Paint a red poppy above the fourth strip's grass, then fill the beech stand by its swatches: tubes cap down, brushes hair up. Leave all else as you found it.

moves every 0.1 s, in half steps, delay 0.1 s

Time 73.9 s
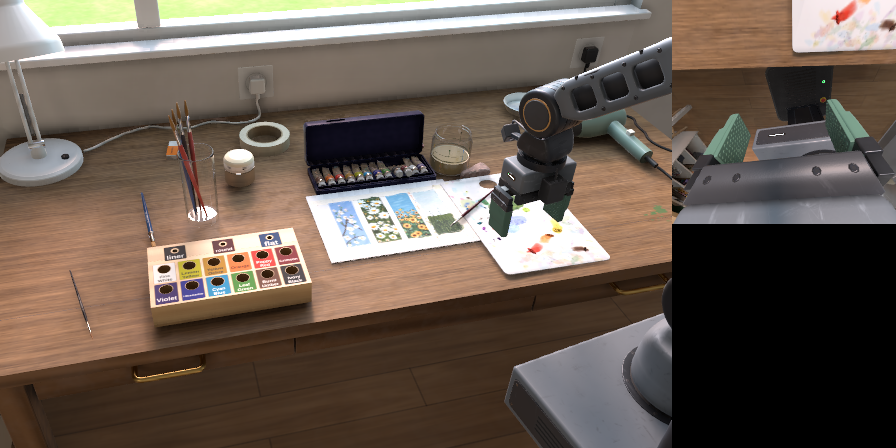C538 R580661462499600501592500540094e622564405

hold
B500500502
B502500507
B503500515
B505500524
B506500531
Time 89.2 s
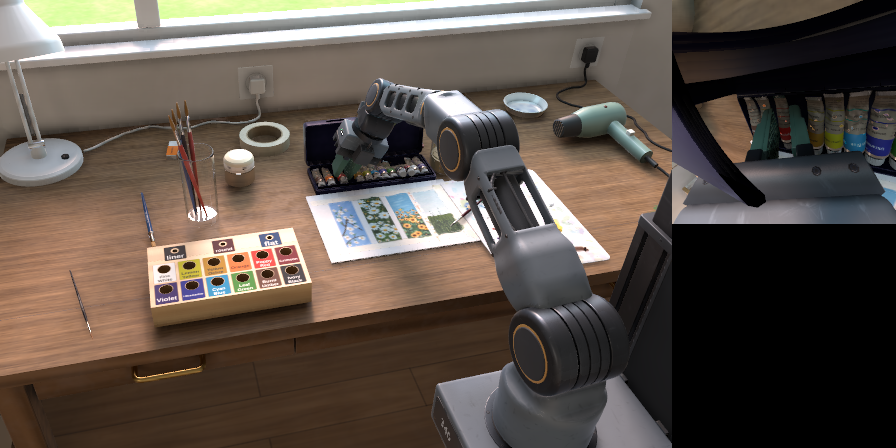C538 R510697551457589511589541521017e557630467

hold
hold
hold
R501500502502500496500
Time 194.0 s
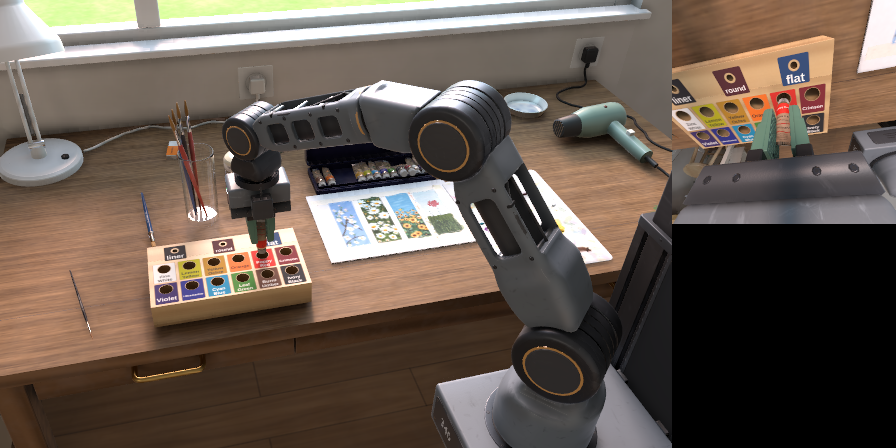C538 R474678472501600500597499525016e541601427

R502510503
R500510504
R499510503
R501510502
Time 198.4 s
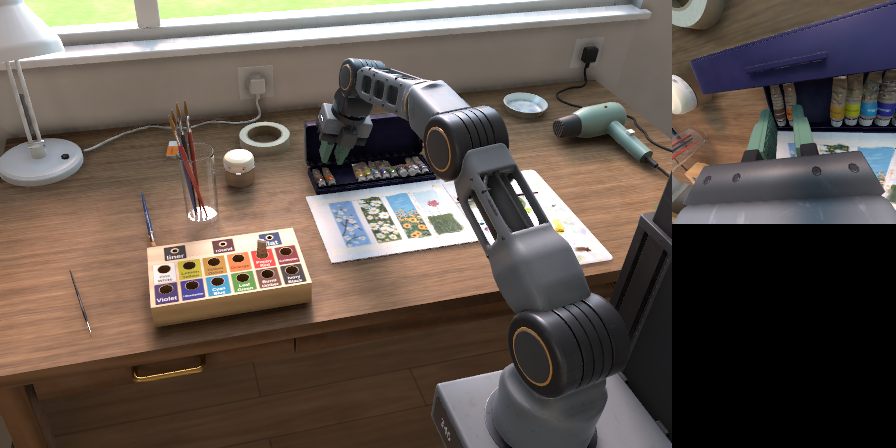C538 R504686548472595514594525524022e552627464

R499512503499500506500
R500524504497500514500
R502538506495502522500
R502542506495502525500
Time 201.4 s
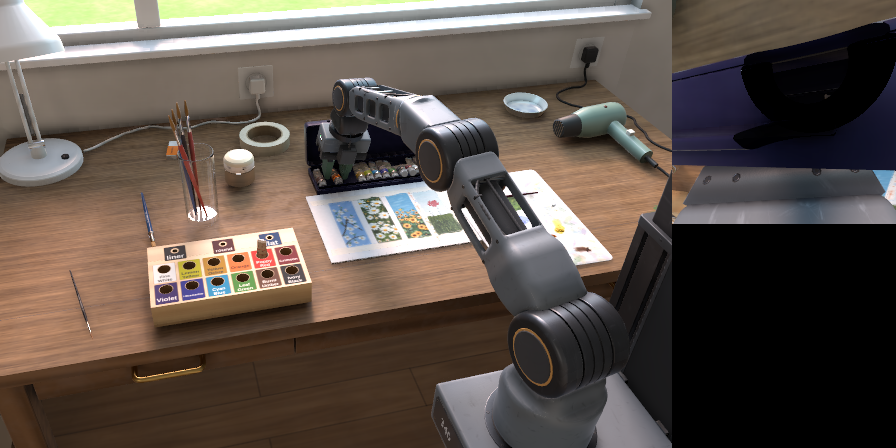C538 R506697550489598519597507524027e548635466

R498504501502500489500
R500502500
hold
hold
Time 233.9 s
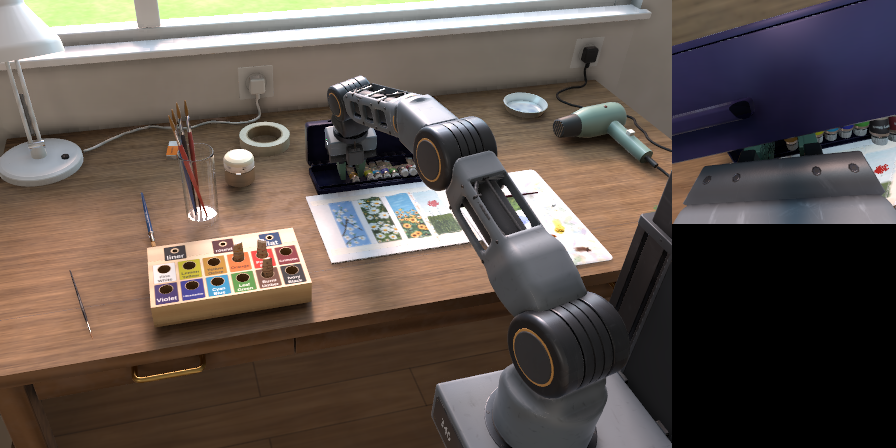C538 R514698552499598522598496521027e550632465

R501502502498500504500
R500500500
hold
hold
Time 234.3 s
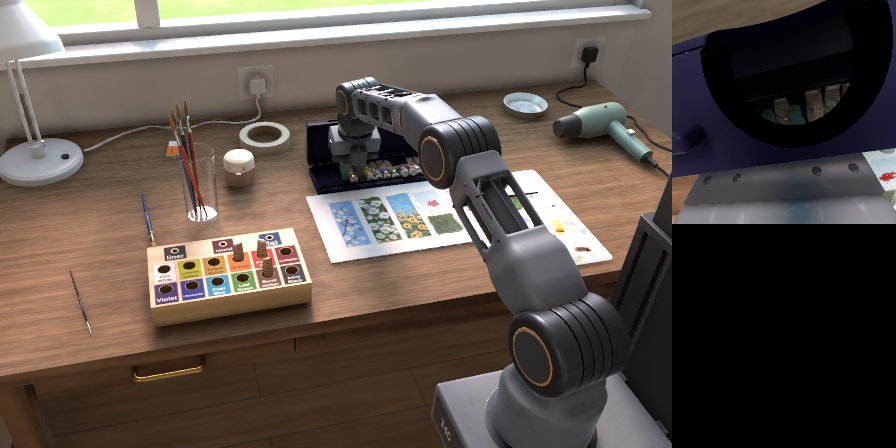C538 R515698552496598520598500521017e551633466

R500500500502500499493
hold
R500500500500500500500
hold
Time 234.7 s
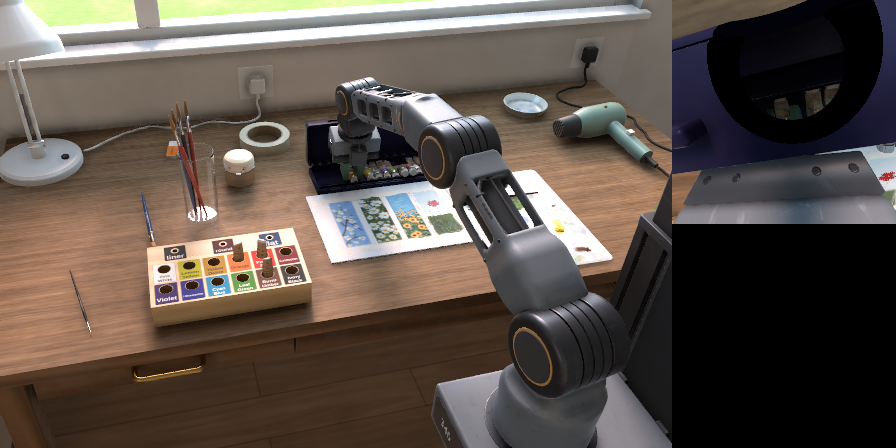C538 R515698552496598521598500521017e550632466

hold
R500490500
R500478496
R500462481
R500458460
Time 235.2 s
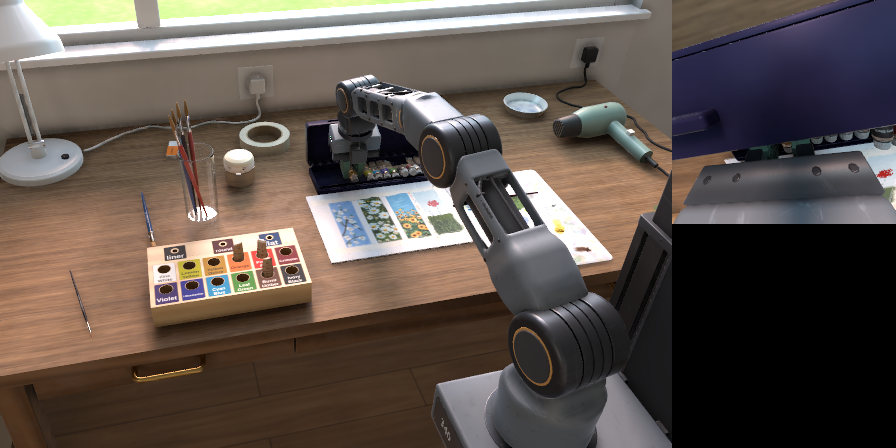C538 R515695551496598521598500521017e551629464

R503462424500498500500
R505472397
R504482381
R504492378497498499500
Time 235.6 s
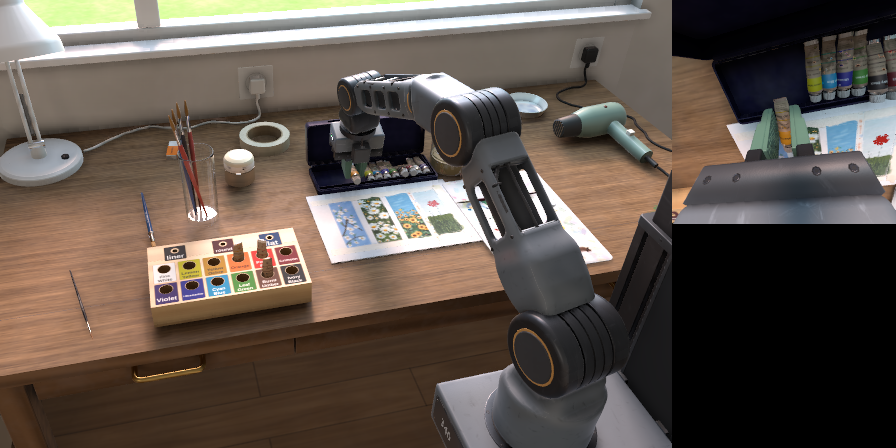C538 R515688534495598521598500522017e554609450

R505500375
R505504375499498498500
R503508376
R503510376
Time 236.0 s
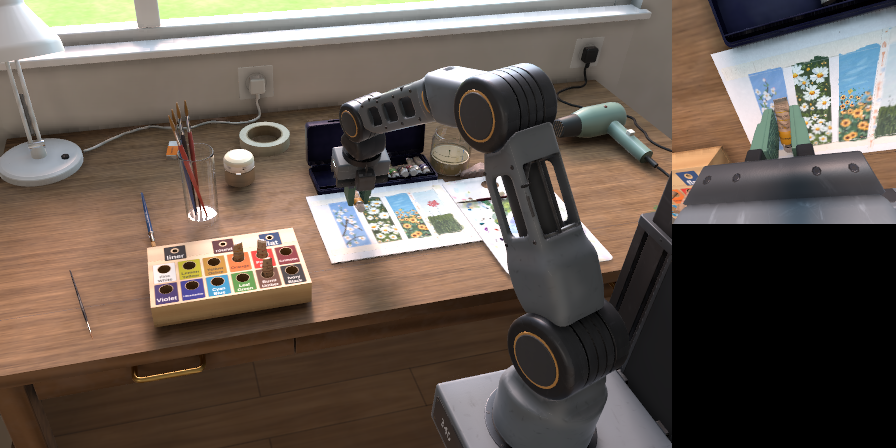C538 R516688508496598521597499523017e558597434

R503518379498498501500
R504526385
R504532400
R503534420499498498500
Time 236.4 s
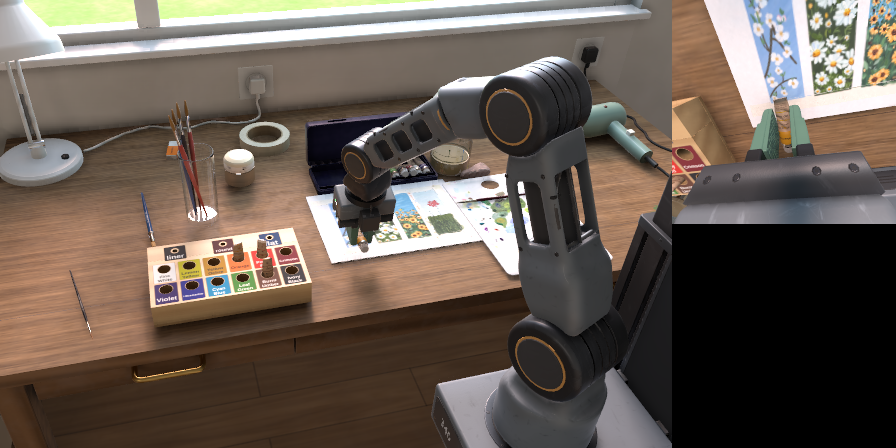C538 R517693484495598521597500524017e562591421

R502532448
R501524476500500500510
R502514492
hold
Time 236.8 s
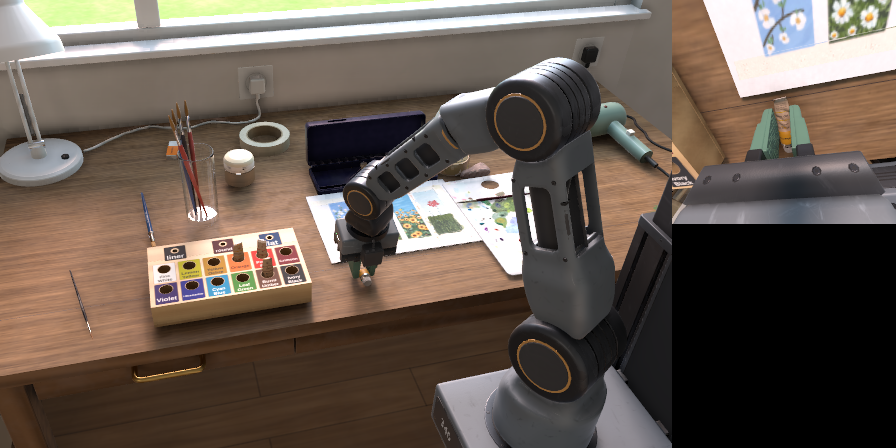C538 R517698474495598521597499524017e561590420

hold
hold
R498500501
R500500500497500499500
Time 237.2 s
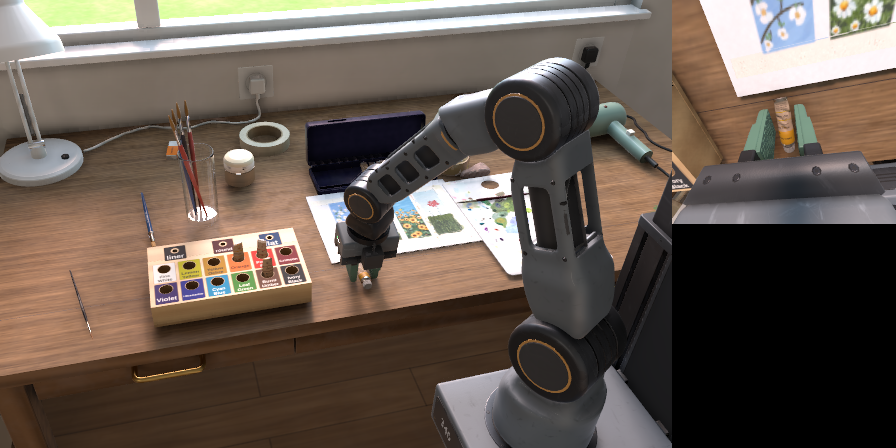C538 R517699474495598521597499524027e561590420

R501502497483500496500
R501500494466500491500
R501498494451500487500
R501494494440500484500
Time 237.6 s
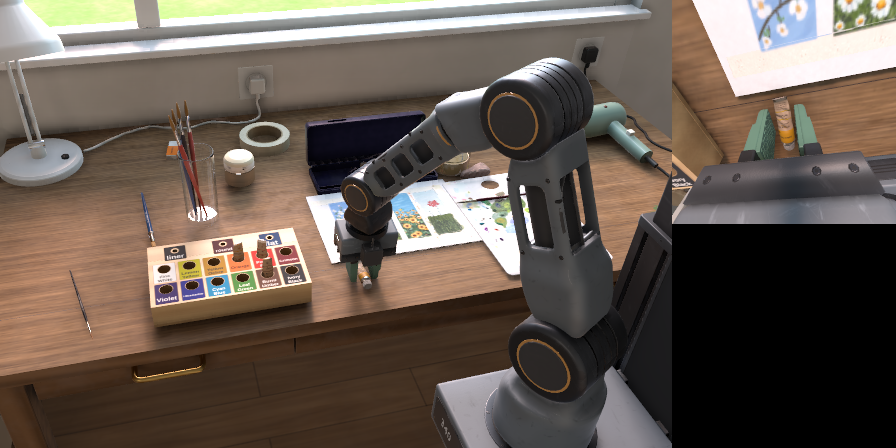C538 R517699473500600504597499525027e559593425

R501492497433500484500
R500492500431500482500
R498492501431500482500
R498492504431500482500
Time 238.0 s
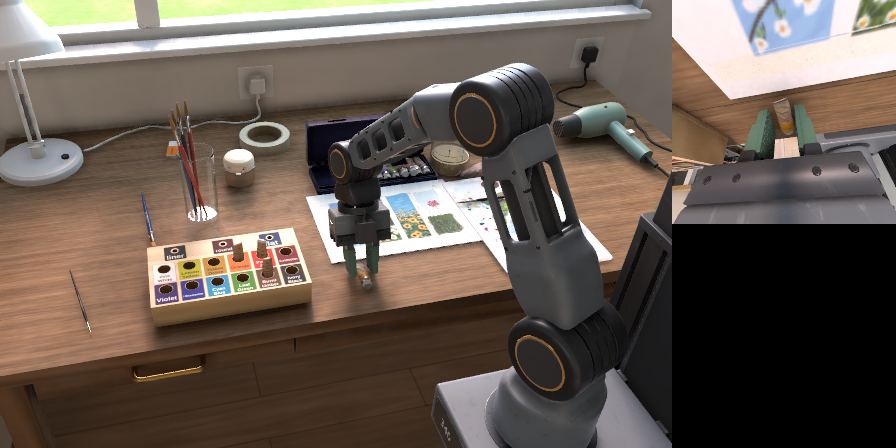C538 R518697473511590458597499525027e551603441

R499494506434500483500
R500496504440500484500
R499498503454500487500
R499498503470500491500
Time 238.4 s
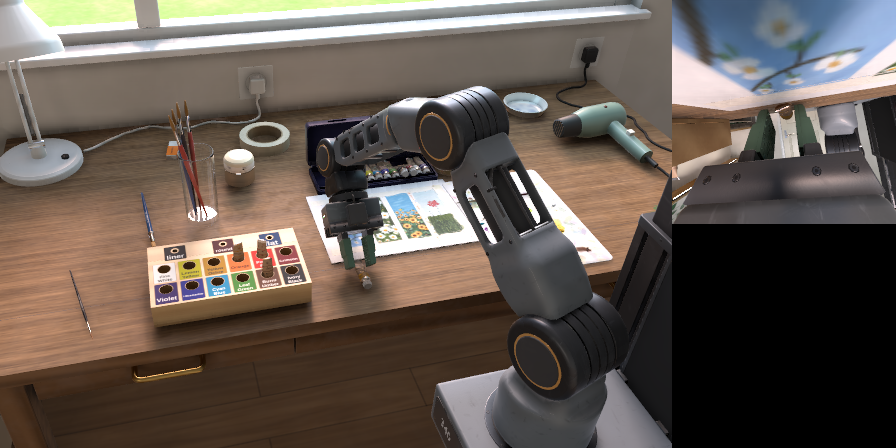C538 R517696474520561423597500525027e545619454

hold
R502500499496500498500
hold
hold
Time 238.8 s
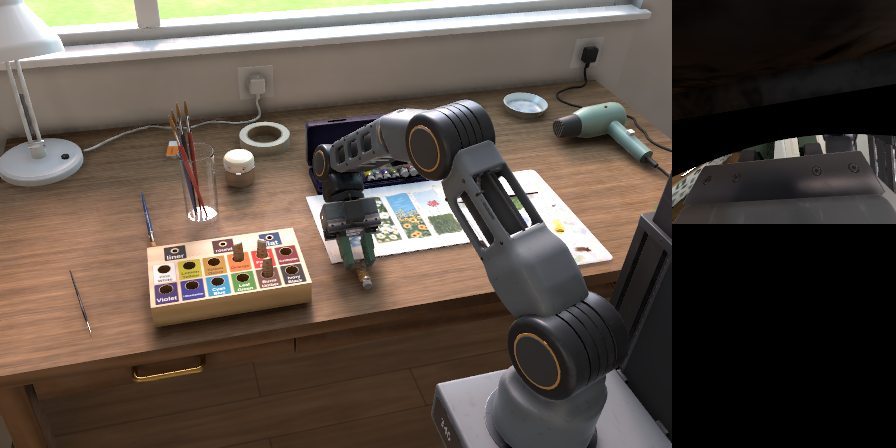C538 R517695474522553418597500525027e544622456

R500500500500500500473
hold
hold
hold
hold
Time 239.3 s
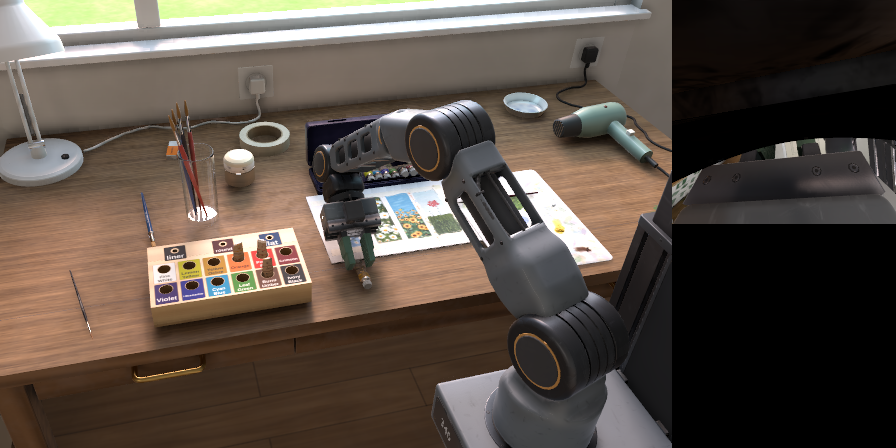C538 R517696474522553418597500525016e544622456

hold
R500498500503500501500
R500490500508500502500
R499476498517500504500
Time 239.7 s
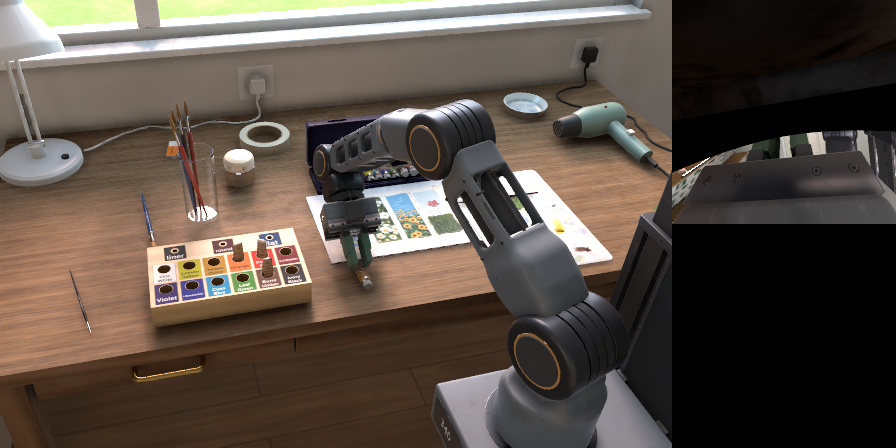C538 R517695474521555419597500525015e545620455

R495456496532500508500
R491434494544500512500
R478414495552500514500
R463406498555500515500
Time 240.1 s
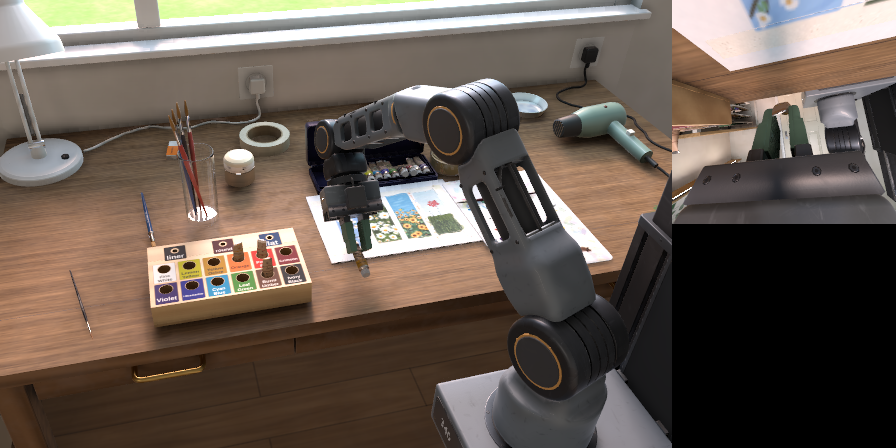C538 R515682473516577439597500525015e550605442

R440414491554500513500
R420430487551500512500
R400448481548500512500
R388460477546500513500
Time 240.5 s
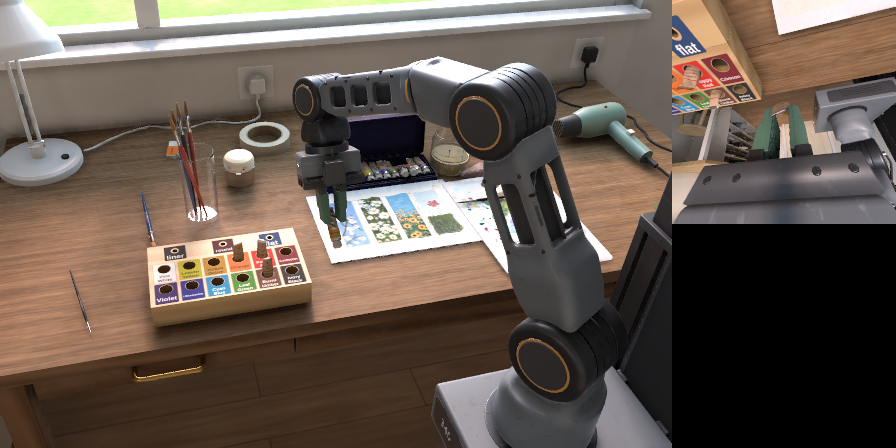C538 R499667471508596472597499525015e553596427

R382466476546500513500
R382468476546500513500
R385470477546498513500
R388478477546498513500
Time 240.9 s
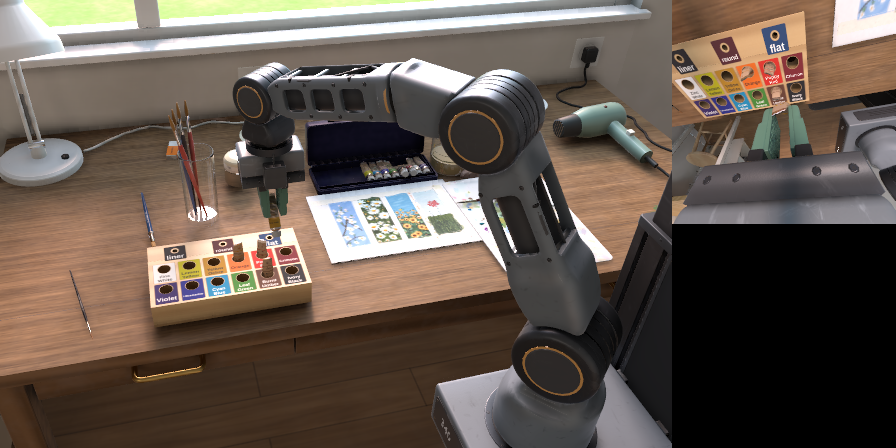C538 R475659465500600505597499525015e547596420

R404510484552500514500
R422544491557500515500
R446570494552500514500
R465580497544498512500
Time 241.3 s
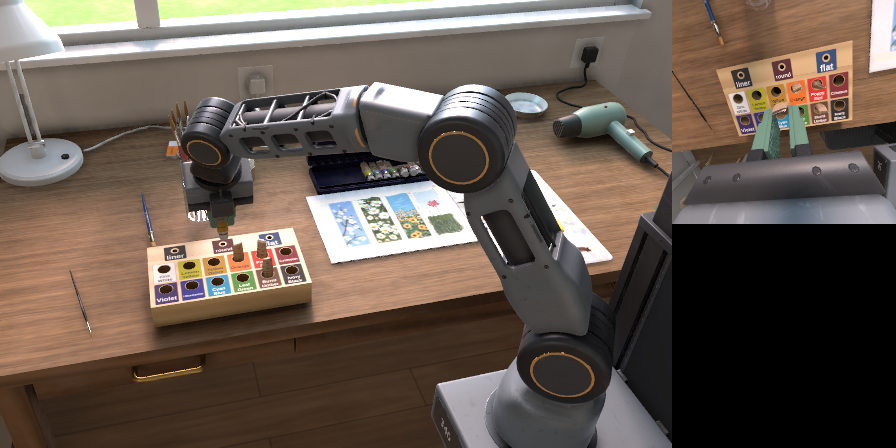C538 R458666463490590541597499524015e540598415

R484566501526498507500
R498544501
R503522501
hold
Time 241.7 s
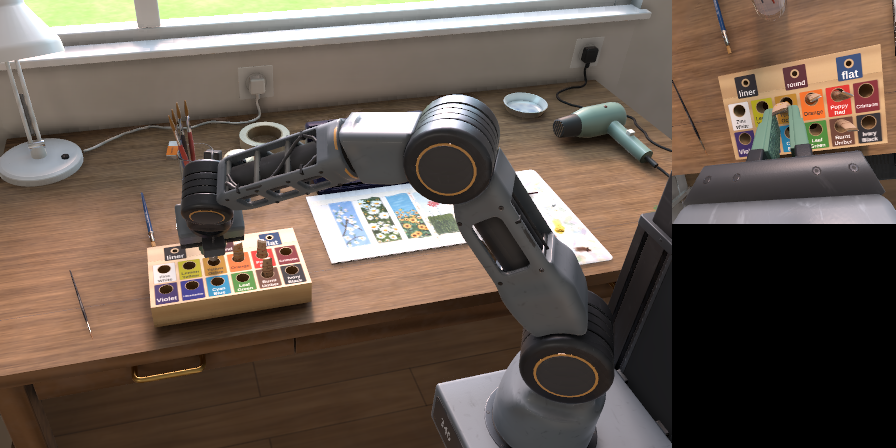C538 R455675463487585551597500525015e537600414

R501502502
hold
hold
hold
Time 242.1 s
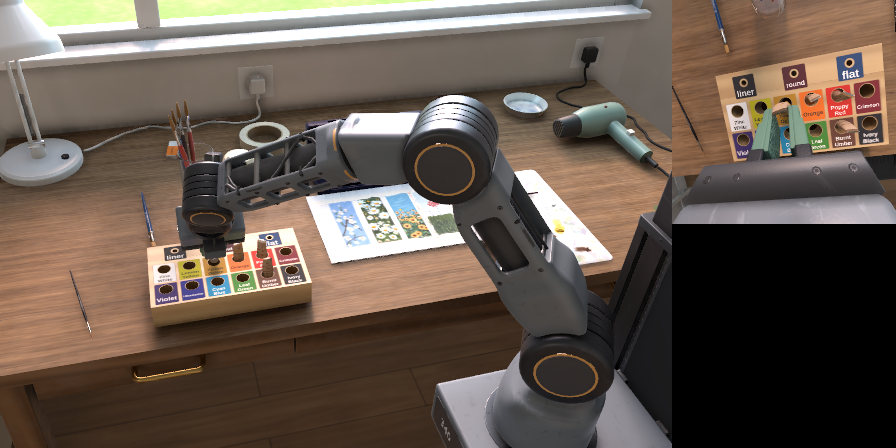C538 R456676463487585551597500525015e536600414

R499506503
R499510506
R498512511
R499510513
R498510508
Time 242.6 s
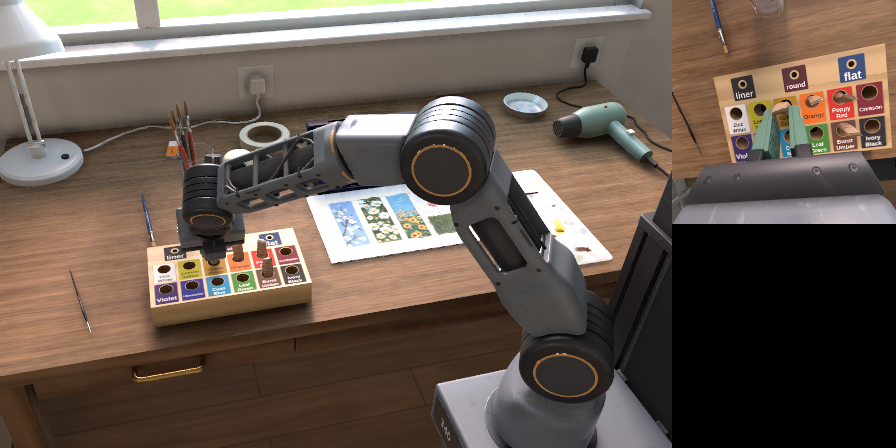C538 R455678464487585551597500525015e535601415

R499508503
R499514498
R501522497
R501522497
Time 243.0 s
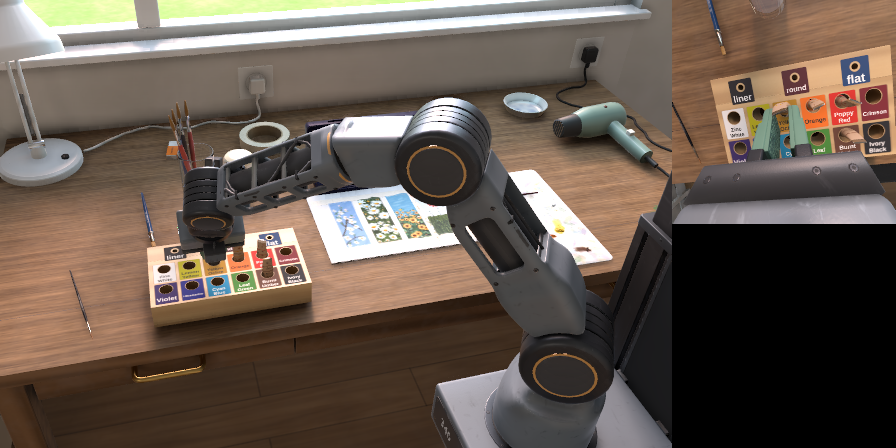C538 R455680465487585551597500525015e534602415

R502520499
R500522500
R500516500
R500510500
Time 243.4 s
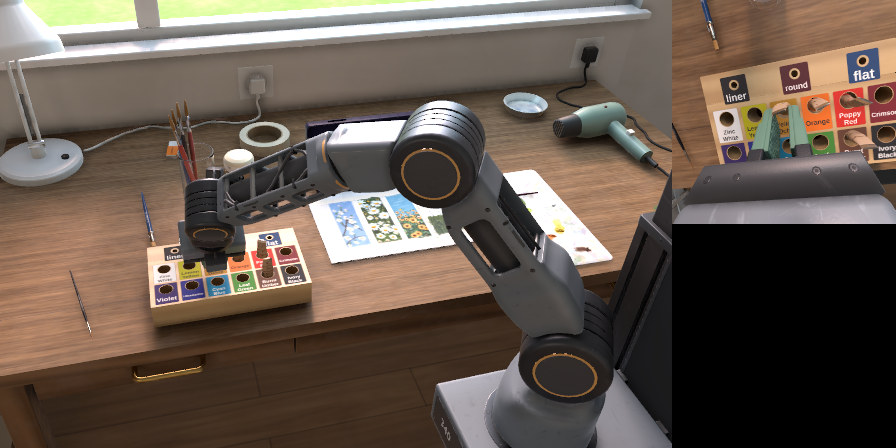C538 R455684464487585551597499525015e533603415

hold
hold
hold
R500500500500500500510
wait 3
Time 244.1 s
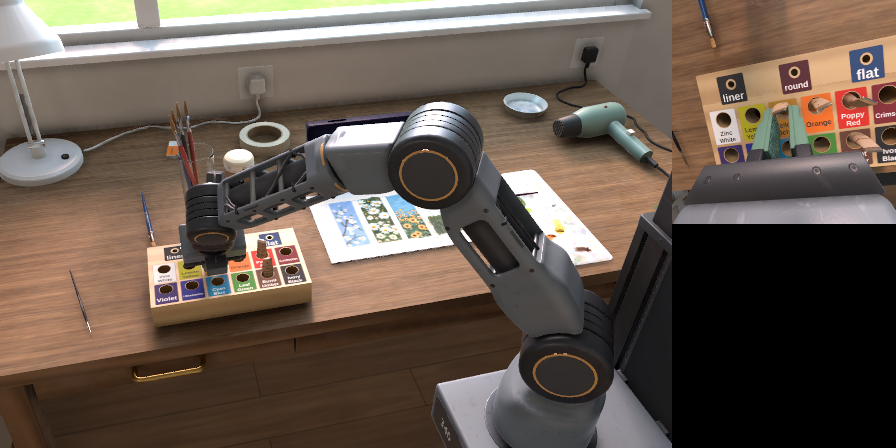C538 R455685465487585551597500525015e533603416

hold
hold
R500490500
R500472500
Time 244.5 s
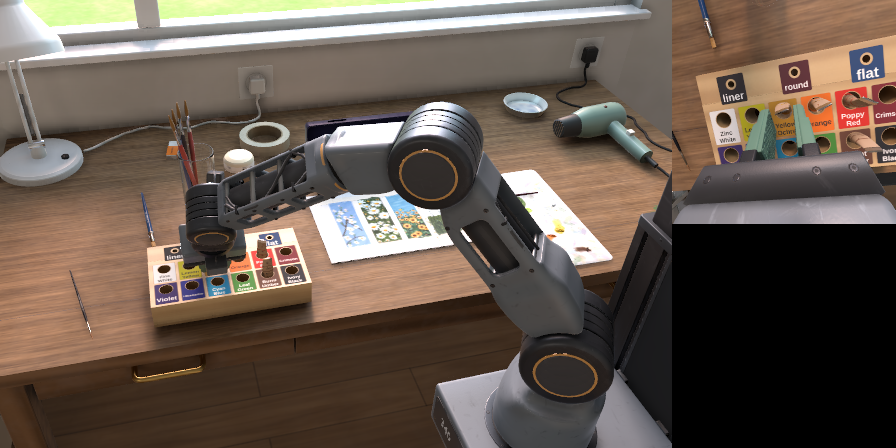C538 R455685465487585551597500525025e533603415

R504444507499500498500
R513420516497500495500
R526410533493500493497
R540412550491500489500
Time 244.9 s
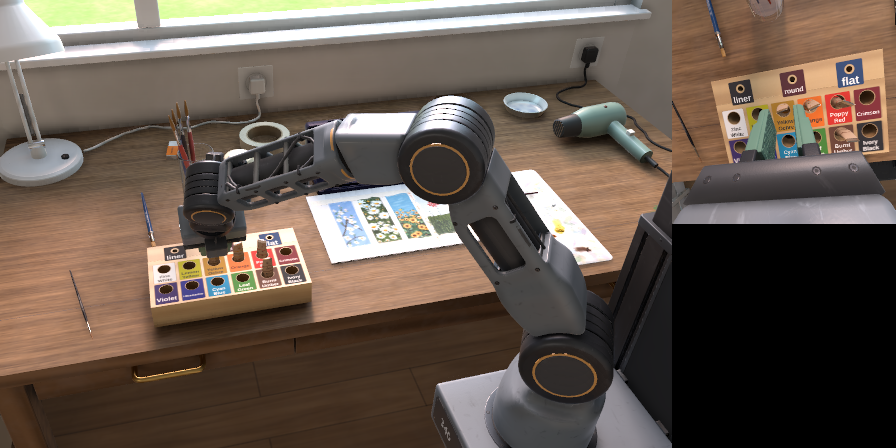C538 R457672467489586550597498525025e538599416

R552432569490502488500
R562462581491502489500
R570490593493500490500
R576504599495500492500
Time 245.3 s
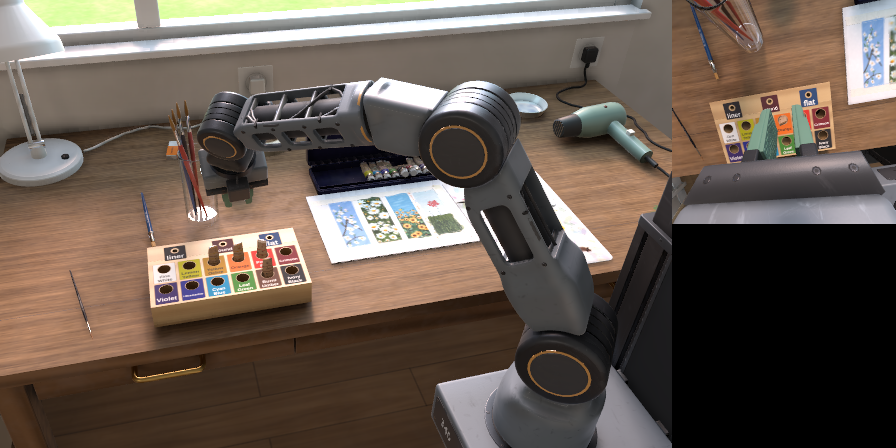C538 R469661482496590544596492525022e544598421

R577510600496502493500
R577512600496502493500
R575514601496500493500
R574512600494500494500
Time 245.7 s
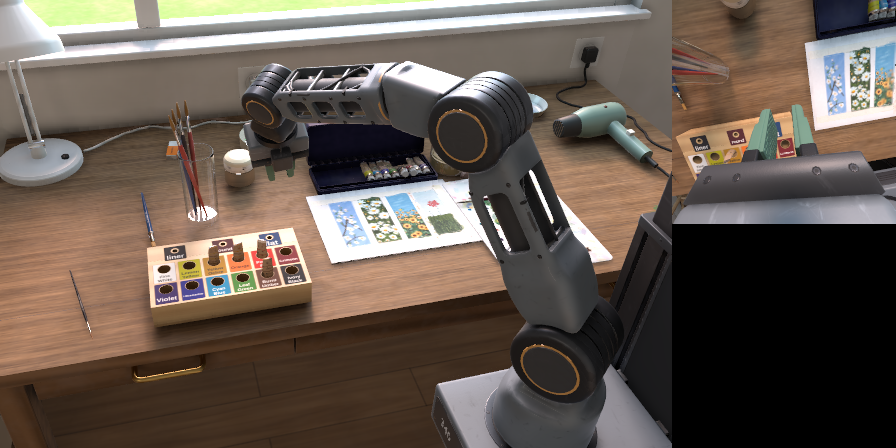C538 R485663503501592540596488525022e547599430

R577512600494500494500
R577510600495502492500
R577512600495502492500
R575512601496502493500
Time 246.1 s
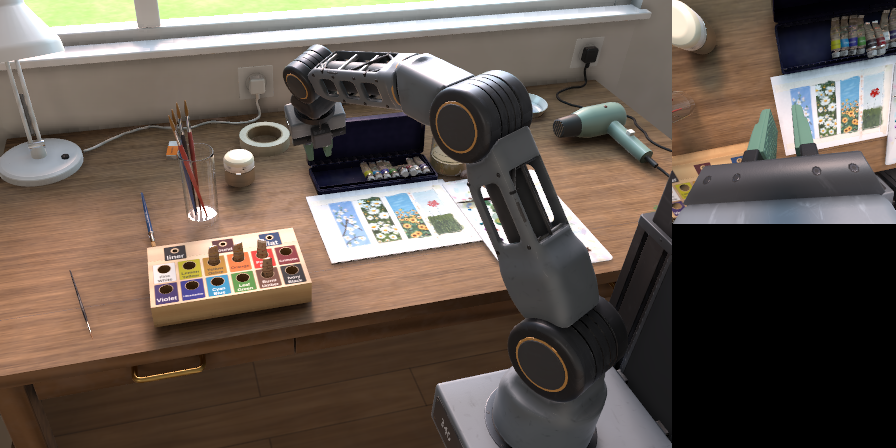C538 R501665524506593536596484525022e549605442

R572520596496500493500
R566536588495500492500
R558558575493502490500
R549578561492502488500
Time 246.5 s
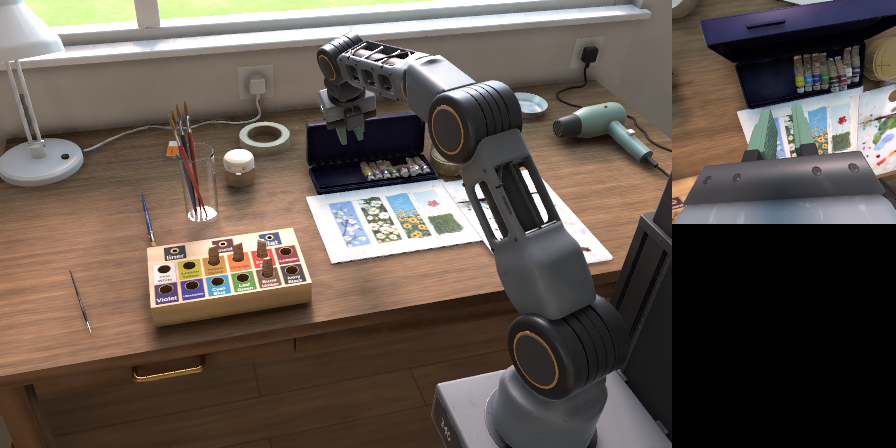C538 R516671544511594532595480526022e551617456

R535578544492502488500
R524560530495502492500
R513532516
R504512507501500497500
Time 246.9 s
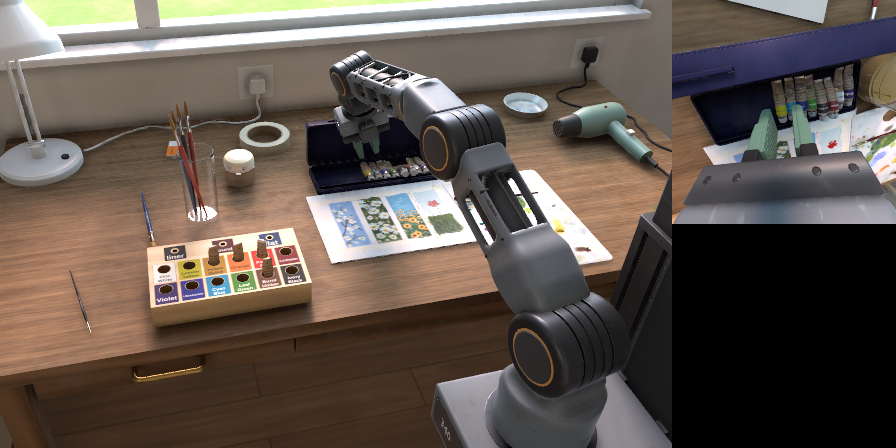C538 R523685553518595527594475526022e550628463

hold
R499500498
R499500498
hold
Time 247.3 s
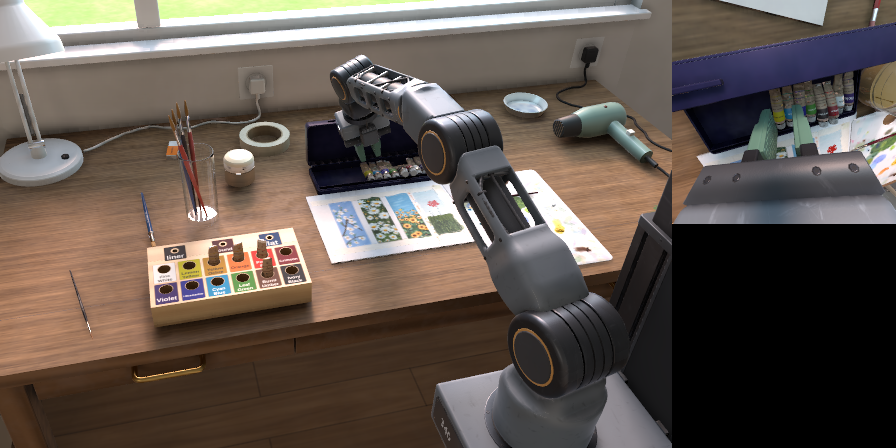C538 R523686553519595527593474525022e550629463

R498506501501502497500
R497516502503502491500
R495530503505502482500
R493538504506504477500
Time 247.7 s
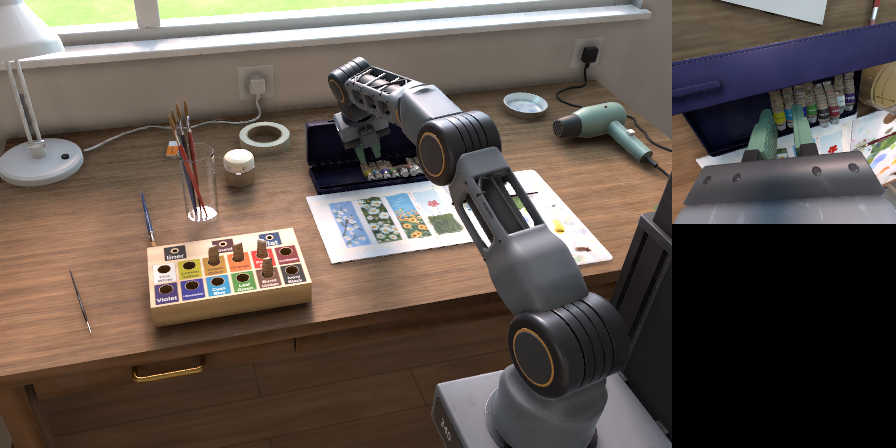C538 R523688553523593528592470524022e548632464

R495540503505504478500
R497534499
R500522500
R501512502
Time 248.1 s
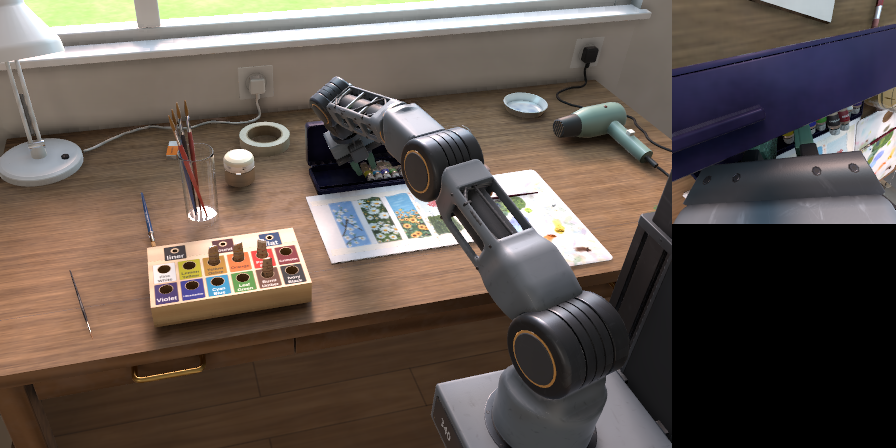C538 R522696554534589530589459521022e545638465

R500504500500500500493
R500502500
hold
R500502500
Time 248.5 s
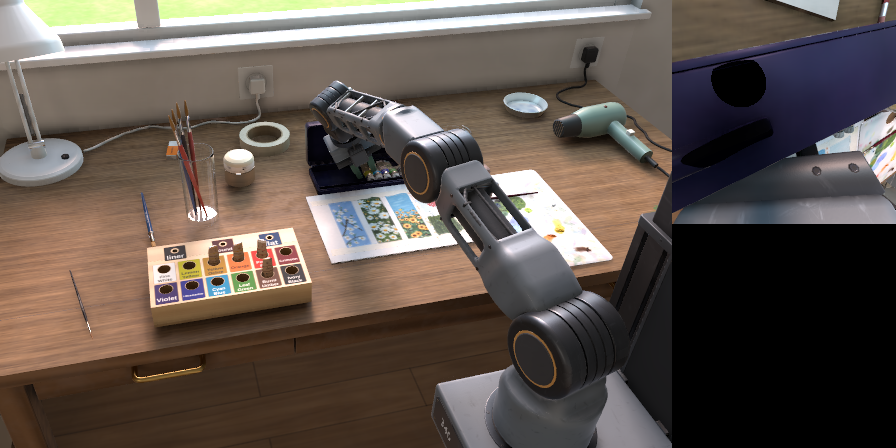C538 R522696554534589530589459521020e545639465

hold
hold
R499500498
R494496499500500500497
R489496498
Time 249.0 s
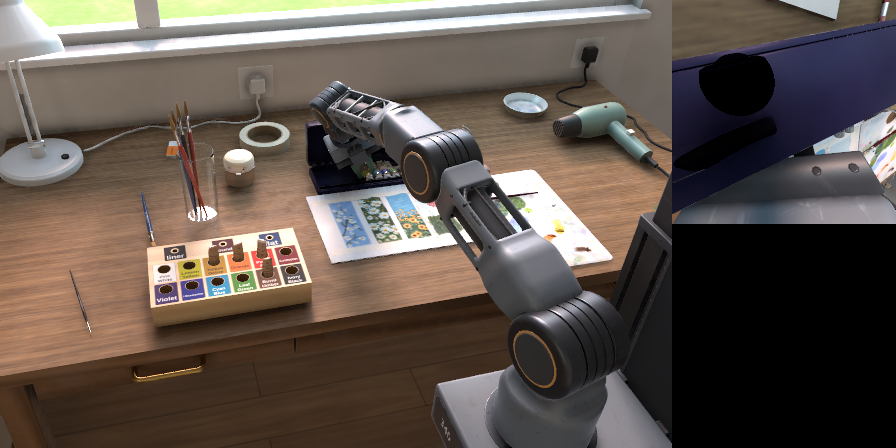C538 R522696554534589530588459521017e544639465

R483498496
R485500495500500500510
R491500497
hold
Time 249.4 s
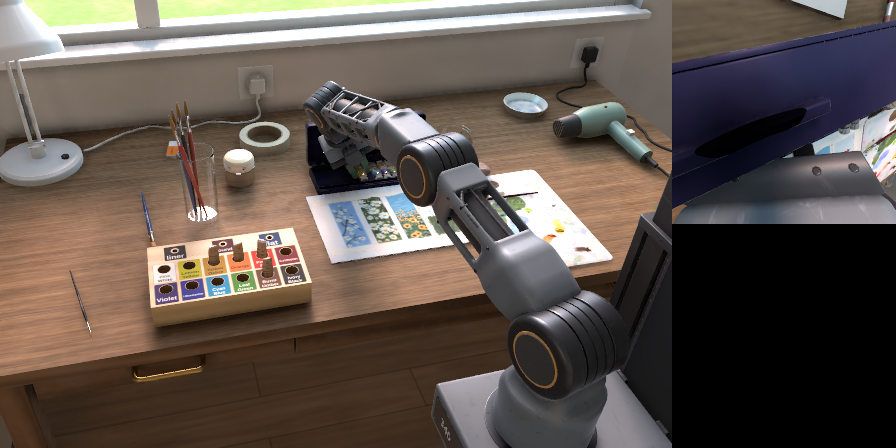C538 R519696553535589530588459521017e543640465

hold
hold
hold
R501500502498500511500
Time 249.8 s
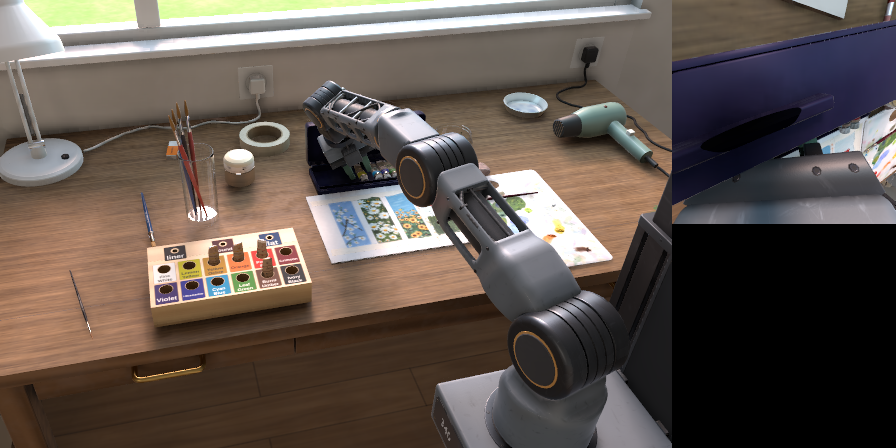C538 R519696553534589530588459521027e543640465

R500502504492500532500
R500504504489500545500
R502506503490500547500
R501508502490500540500
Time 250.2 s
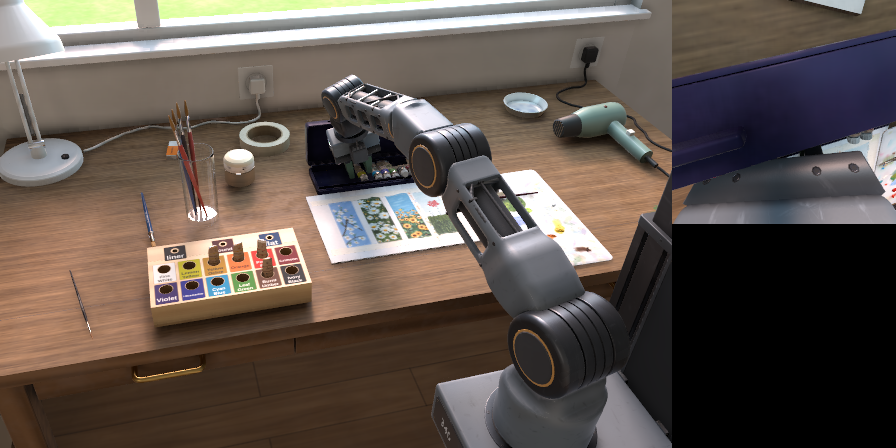C538 R519697554509597524596485523027e549634466

R500508500492500529500
R500506500496500517484
hold
hold
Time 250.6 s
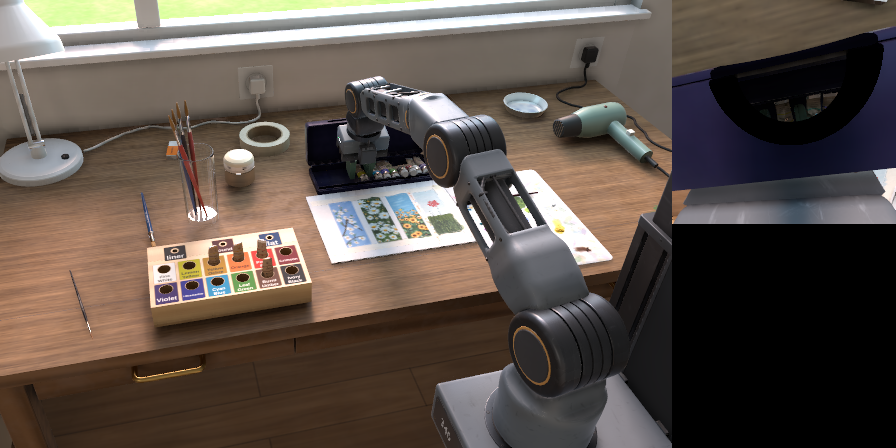C538 R519698554496598521597499524027e553632467

hold
hold
hold
hold
R500500500500500500493
R500500500500500500504
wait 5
R500488500500500500490
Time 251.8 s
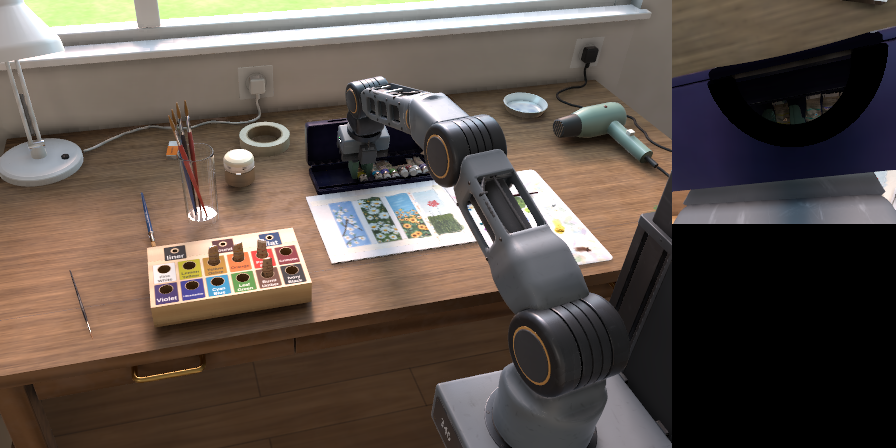C538 R519698554496598521597499524017e553632467

R500476496
R499462479
R500458455
R498462420
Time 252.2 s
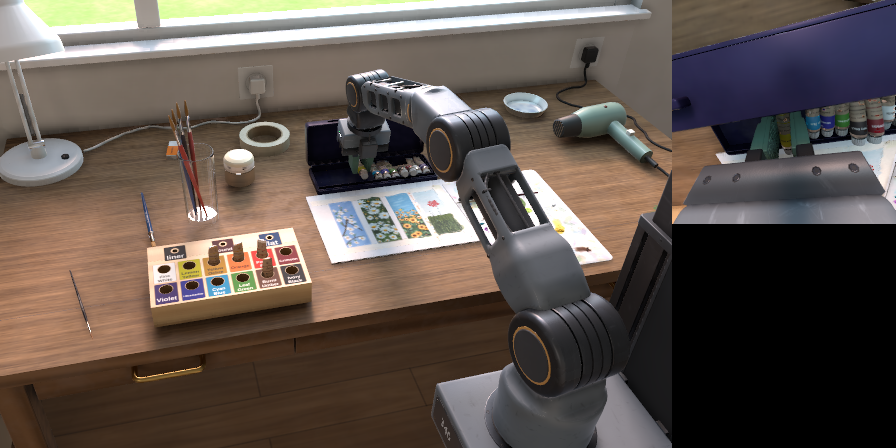C538 R519692549496598521597499524017e553625463

R497472392
R497484378
R496494376
R497502373
